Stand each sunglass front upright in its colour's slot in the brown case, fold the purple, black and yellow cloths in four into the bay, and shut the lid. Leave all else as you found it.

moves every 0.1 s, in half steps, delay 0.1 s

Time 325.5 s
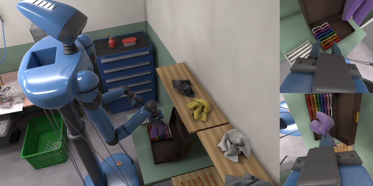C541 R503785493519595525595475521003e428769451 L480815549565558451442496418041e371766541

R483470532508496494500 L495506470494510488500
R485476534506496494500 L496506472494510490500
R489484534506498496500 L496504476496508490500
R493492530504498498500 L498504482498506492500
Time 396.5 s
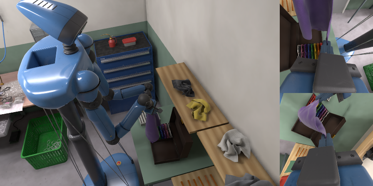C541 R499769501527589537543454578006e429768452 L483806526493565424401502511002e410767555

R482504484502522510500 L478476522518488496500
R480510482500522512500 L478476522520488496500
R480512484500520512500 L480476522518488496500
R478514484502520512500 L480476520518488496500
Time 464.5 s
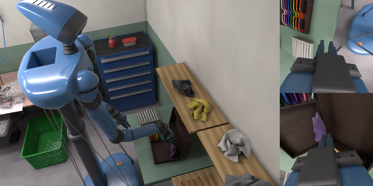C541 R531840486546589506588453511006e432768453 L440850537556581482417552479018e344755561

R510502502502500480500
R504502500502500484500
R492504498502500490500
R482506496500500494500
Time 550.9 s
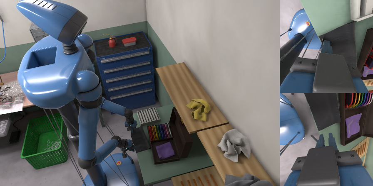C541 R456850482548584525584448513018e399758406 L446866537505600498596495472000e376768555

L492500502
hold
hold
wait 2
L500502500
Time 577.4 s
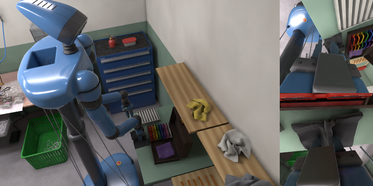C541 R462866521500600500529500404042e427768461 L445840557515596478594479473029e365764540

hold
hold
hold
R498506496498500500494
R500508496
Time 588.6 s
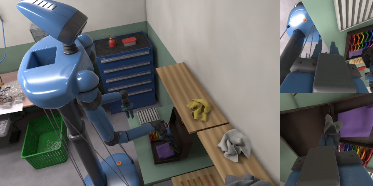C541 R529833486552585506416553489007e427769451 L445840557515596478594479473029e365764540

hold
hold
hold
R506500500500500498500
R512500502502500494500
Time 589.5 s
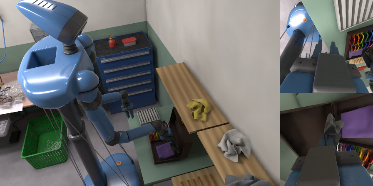C541 R532834486556583507418556489007e428769451 L445840557515596478594479473029e365764540

R520504504502500494500
R518508502502500494500
R514512502
R510516502500500496500
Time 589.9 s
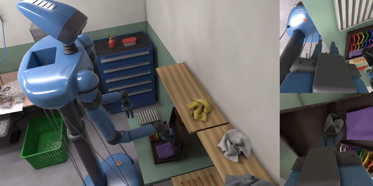C541 R537836487560579508421561490007e431768452 L445840557515596478594479473029e365764540

R502518500
R490520498500500498500
R482516498
R478514496500500498500
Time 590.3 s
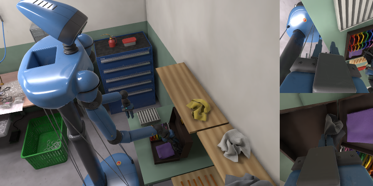C541 R537839487562578508422562490007e431768452 L445840557515596478594479473029e365764540

R478510496500500496500
R476508496
R474506496502500498500
R474504496502500498500
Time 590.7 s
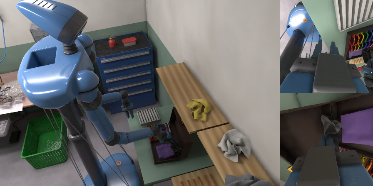C541 R531842486563577508424564490007e425769450 L445840557515596478594479473029e365764540

R474504496500500498500
R474504498500500496500
R474508496
R474508496500500498500
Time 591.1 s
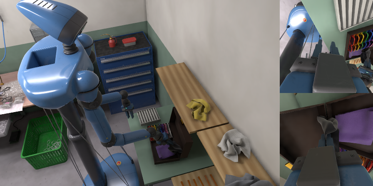C541 R525843485565576508425565490007e420769448 L445840557515596478594479473029e365764540

R476508496500500498500
R476510496
R476514496500500498500
R480514498502500496500
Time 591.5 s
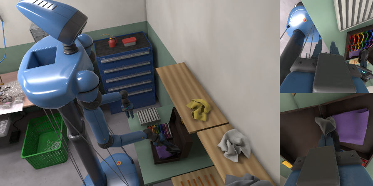C541 R521845485566575508426566490007e417769446 L445840557515596478594479473029e365764540

R480516498
R480516498500500498500
R482516498
R482516498500500498500
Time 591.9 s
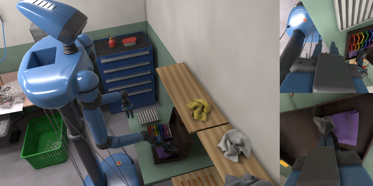C541 R516848484567574509427568491007e414769445 L445840557515596478594479473029e365764540

R482516496
R484516496500500498500
R484514498500500496500
R484512498
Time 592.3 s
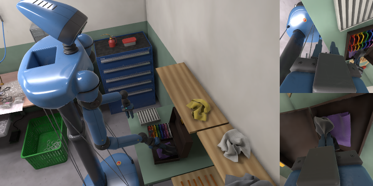C541 R512853484569572508428569490007e412769443 L445840557515596478594479473029e365764540

R486512498502500498500
R488512498
R488510498500500498500
R488510498
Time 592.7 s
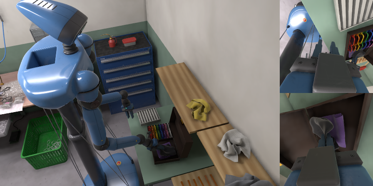C541 R509855483570571509429570491007e411769443 L445840557515596478594479473029e365764540

R488510498500500498500
R490506498500500496500
R494504500
hold
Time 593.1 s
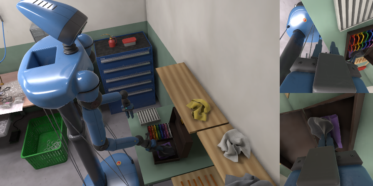C541 R507857483571570509431572491007e411769442 L445840557515596478594479473029e365764540

hold
hold
hold
R516484492496506504500
R532468485494510506500
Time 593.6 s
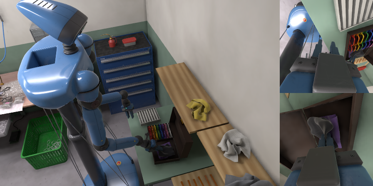C541 R508856482571571507430571491007e411769442 L445840557515596478594479473029e365764540

R536462487492510510500
R532460489490508514500
R526458496490502518500
R518460498492498520500
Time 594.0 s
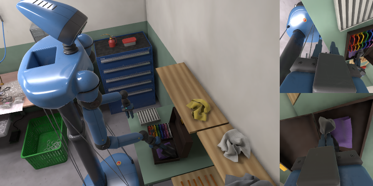C541 R514848480565576499424564491007e413769444 L445840557515596478594479473029e365764540

R512462504492494520500
R508462508492490518500
R502464512494486518500
R498466512494484518500
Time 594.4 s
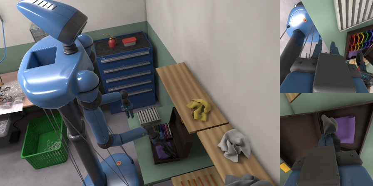C541 R516839482551586499415550481007e418769447 L445840557515596478594479473029e365764540

R496466510494482518500
R494468508492480516500 L500498500500502500504
R494470508490480514500 L502496498502508500500
R492470506490478514500 L506494498504514498500
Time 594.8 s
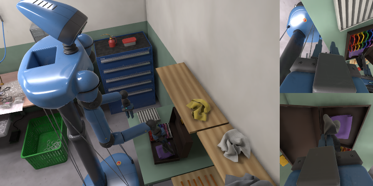C541 R515832484540592500414538466007e421769448 L445840556515596478593479470029e365765541

R490470504488478514500 L508492498506516496500
R488474500486478514500 L508490498506518496500
R488476500488476512500 L508488496506520496500
R488476500488474510500 L510488494506520494500
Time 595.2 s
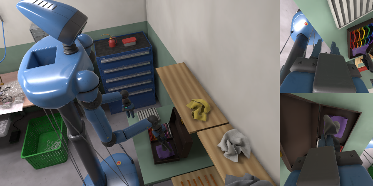C541 R513826484531595498419525448007e423769449 L447838556514597480587478457033e365765542

R486478500490472510500 L510490494506522494500
R484480502490472510500 L510490494506524496500
R486482502490472508500 L512488494506524496500
R486484502492470508500 L514488494506524494504
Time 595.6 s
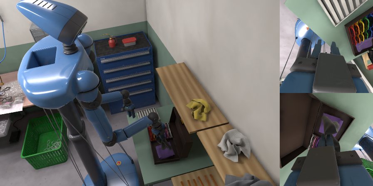C541 R510822485525597497429516432007e424769450 L449836555515597482579477443033e365765543

R486484502492470508500 L512488492506524494500
R486486502492470508500 L512486490506526494500
R486488502494468506500 L512486490504528494500
R486490502494468506500 L514486490504528494500
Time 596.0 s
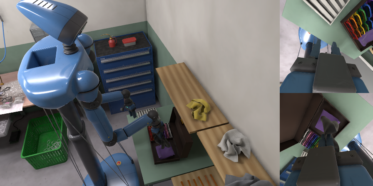C541 R507818485520598497449508414007e424769450 L453833552516597483562477425037e365765546

R486490502494468506500 L516486490506528492500
R488490504496468504500 L516486488506528492500
R486492504496466504500 L516486486504528494500
R486494504494466504500 L516486486504530494504
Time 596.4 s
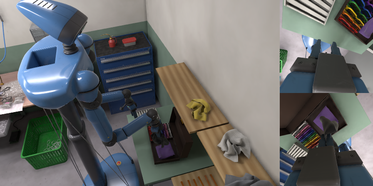C541 R504816486518598498469504405007e424769450 L456830550518597484546477414037e366766547

R486494504496466502500 L516486484504530492500
R488496504496470502500 L514488484504528492500
R492498502498482502500 L508492490502518496500
R498498500
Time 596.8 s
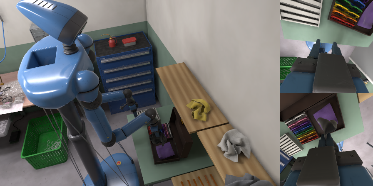C541 R501815487516599499493500400007e422769449 L459827547519597482524478406041e368766549

hold
hold
L500500500500500500503
hold
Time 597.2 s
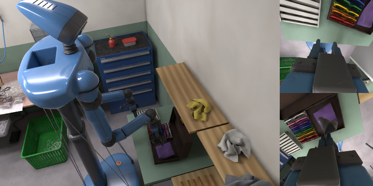C541 R501815487516599499493500400007e422769449 L459827547519597482524478405041e368766549

hold
R496498502498484500500 L508494492500512496500
R490496504496470500500 L516488484502526492500
R488496504498466502500 L518486482504532492497
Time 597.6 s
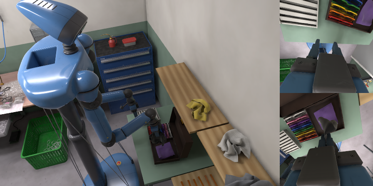C541 R500815487516599499504499400007e422769449 L461826545520596481514478403044e369766549

R490496502498466502500 L516486480502532492500
R490498502496466502500 L516486480502532492500
R488498504496466502500 L518486480502532492503
R490496504498468500500 L518486478500532490500
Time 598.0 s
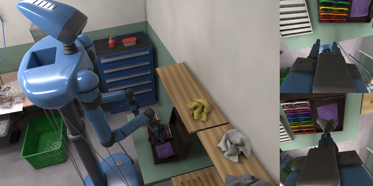C541 R498814488515599501530497405007e421769448 L465823540521595478488480403041e372767551

R492496502498468500500 L516486478500532490503
R492498502498466500500 L516486478500532490500
R492498502498466500500 L516486478500532490504
R492498504498468500500 L516488478500530490500
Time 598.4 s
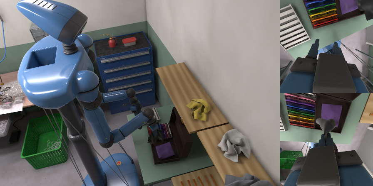C541 R496814488514599504554495416007e419769447 L468820536522594472463482409044e375768551

R492498504498470500500 L518488478498530490500
R494498502498470500500 L518486478498530490500
R494498502498468500500 L516484478498530490503
R494498504498468498500 L516486478498530490500
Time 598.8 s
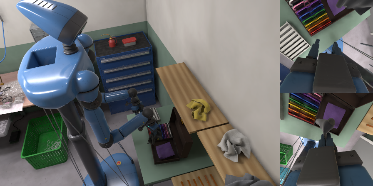C541 R495813489513599505572494431007e418769447 L472817530522592466442485420048e379768551

R494498504498470498500 L516486478498530488500
R494498502498470498500 L516486478496528488500
R494498502498470498500 L516486480496526488500
R496498502498472500500 L516484480496526488500
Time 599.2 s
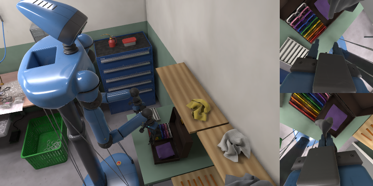C541 R493813490513599507586492450007e417769446 L476814526522589459424489435048e383769551

R496498502498472500500 L514484480496526488503
R496498504498474498500 L514486482496526488500
R496500504500474498500 L516486482496526488504
R496500502500474498500 L516484482496524488500
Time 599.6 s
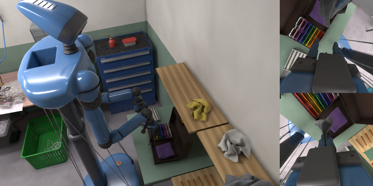C541 R492813490513599508594491467007e417769446 L478811522521586453413494450048e386769551

R496498502498474498500 L514484484496522488504
R496498502498476498500 L514484484496522488500
R496498502500476498500 L512486486494520488500
R498500502500476498500 L512486486494518488500
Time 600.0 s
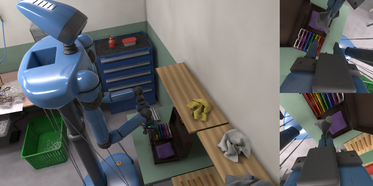C541 R492813491512599510599489488007e416769446 L482807518520582446405502468053e391769551

R498500502498478498500 L514484488496518488500
R496500502498480498500 L512486488496518488505
R496498502500480498500 L510488490496516490500
R498498502500482498500 L512486490496514490497
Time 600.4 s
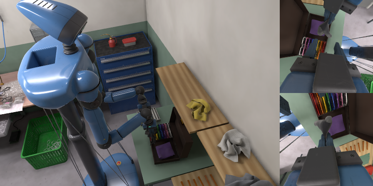C541 R491813491512599511599488503007e416769446 L484805515519578441402509480058e393769551

R498500500500484498500 L512486492496514490500
R498500500500490498500 L506492496498508494500
L500498498498502498507
hold
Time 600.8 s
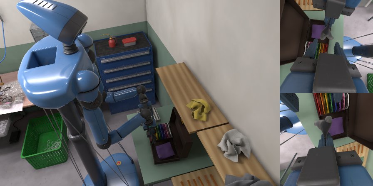C541 R491813492512599512598486512007e415769445 L486803514519576438402514487058e396769551

hold
hold
hold
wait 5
L504500494
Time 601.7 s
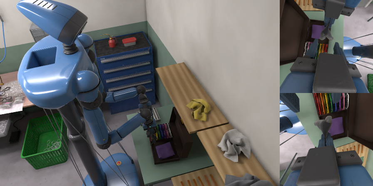C541 R491813492512599512598486512007e415769445 L486803514519576437402514487055e396769551

L506500488
L508500484498500500500
L508502482498500500503
L508506478498502500500
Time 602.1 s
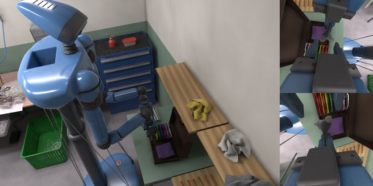C541 R491813492512599512598486512007e415769445 L488803510519575437402514487055e397769551

L508508478
L508510478498500498500
L506512478496500498495
L506514478
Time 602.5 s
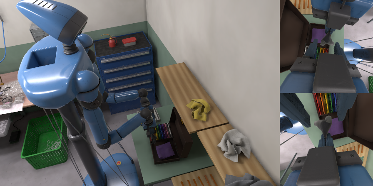C541 R491813492512599512598486512007e415769445 L489805506519574435402514487058e399769551

L506512478498500500500
L504512482498500500504
L504512484
L502510484498500500500
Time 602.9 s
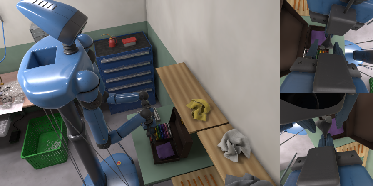C541 R491813492512599512598486512007e415769445 L490808502519573434402514487052e400769550

L502508488
hold
hold
hold
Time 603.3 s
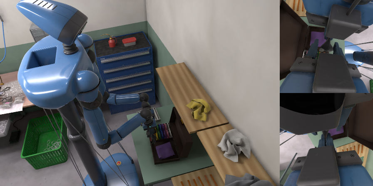C541 R491813492512599512598486512007e415769445 L491810500519572434402514487052e400769550

hold
L498500500500500500491
hold
hold
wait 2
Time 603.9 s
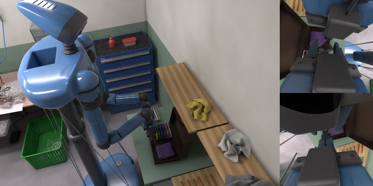C541 R491813492512599512598486512007e415769445 L490810500519572434402514487046e400769550

hold
L500500500500500500490
L498500500500500500490
hold
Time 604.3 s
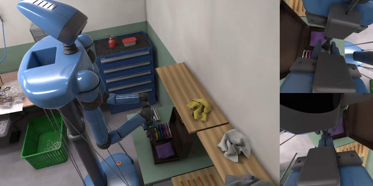C541 R491813492512599512598486512007e415769445 L490810500519572434402514487033e400769550

hold
L500498500500500500492
hold
L498500500
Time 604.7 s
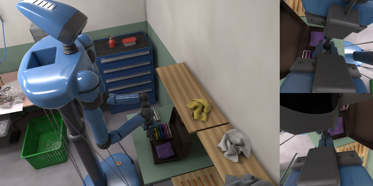C541 R491813492512599512598486512007e415769445 L490810500519572434402514487025e400769550

hold
hold
L500498500500500500490
L500498500500500500490
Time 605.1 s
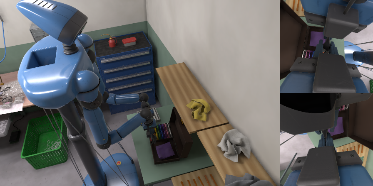C541 R491813492512599512598486512007e415769445 L490810500519572434402514487015e400769550

hold
hold
L498500500500500500494
hold
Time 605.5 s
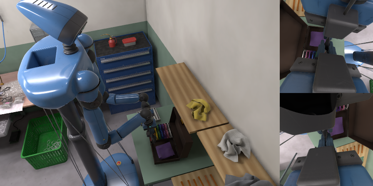C541 R491813492512599512598486512007e415769445 L490810500519572434402514487012e400769550

hold
L498500500500500500494
L498500500500500500494
L498500500500500500495
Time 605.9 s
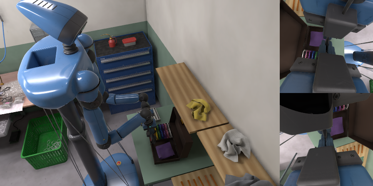C541 R491813492512599512598486512007e415769445 L490810500519572434402514487010e399769550

L500500500500500500495
L500500500500500500495
hold
hold
hold
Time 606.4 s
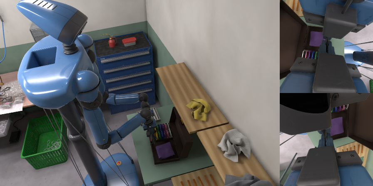C541 R491813492512599512598486512007e415769445 L490810500519572434402514487009e399769550

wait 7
R500500496
R502500492502498500500
R502502490
R502502488502500500500
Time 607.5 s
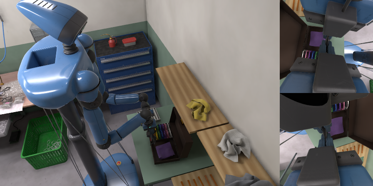C541 R491813491512598513598486513007e415769445 L490810500519572434402514487008e399769550

R500502488502500502500
R500500486502500502500
R502502484502500500500
R502502484502500500500
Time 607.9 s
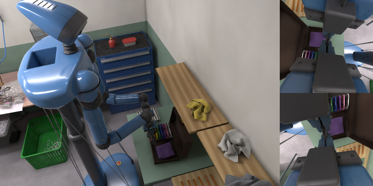C541 R491813489512598515598487513007e414769445 L490810499519572433402514487006e400769550

R500502484502500500500
R500502484502500500500
R500500486
L500500510502500500490
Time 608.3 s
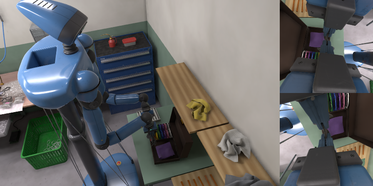C541 R491814487511598518598486513007e413769444 L490810498519572433402514487003e400769550

hold
hold
hold
hold
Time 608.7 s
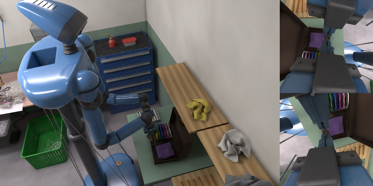C541 R491814487511598518598486513007e413769444 L490810498518571433402514488003e400769550

hold
hold
hold
R500500500500500500500
hold
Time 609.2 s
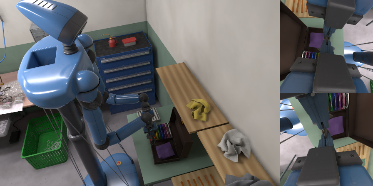C541 R491814487511598518598486513007e413769444 L490810498518572433402514488003e400769550

hold
hold
hold
R500500500500500500500
